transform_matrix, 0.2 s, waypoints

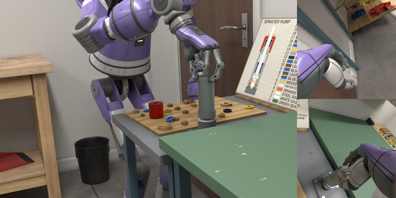R 648 -247 940, -1 -1 -100, 97 24 -1, 37, tips 15 20 124, 23 72 125, 6 73 125, -10 40 62. L 197 276 435, 0 0 -100, -100 1 0, 34, tips 15 -22 124, 21 -72 125, 4 -71 126, -12 -72 122. Base. Camera 1365 -990 1121, -78 59 -22, 62 78 -7
right matrix: -0.235 0.972 -0.006 0.648 0.972 0.235 -0.013 -0.247 -0.011 -0.009 -1.000 0.940; gripper: 0.037; thumb: 0.015 0.020 0.124; index: 0.023 0.072 0.125; middle: 0.006 0.073 0.125; ring: -0.010 0.040 0.062
left matrix: -0.006 -1.000 0.000 0.197 -1.000 0.006 0.001 0.276 -0.001 0.000 -1.000 0.435; gripper: 0.034; thumb: 0.015 -0.022 0.124; index: 0.021 -0.072 0.125; middle: 0.004 -0.071 0.126; ring: -0.012 -0.072 0.122
base: 0.000 0.000 0.000

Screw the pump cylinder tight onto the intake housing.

right matrix: -0.671 0.742 -0.001 0.649 0.742 0.671 -0.003 -0.248 -0.001 -0.002 -1.000 0.941; middle: 0.007 0.073 0.125; ring: -0.010 0.040 0.066
left thumb: 0.015 -0.022 0.125; index: 0.021 -0.071 0.125; middle: 0.004 -0.072 0.126; ring: -0.012 -0.073 0.122
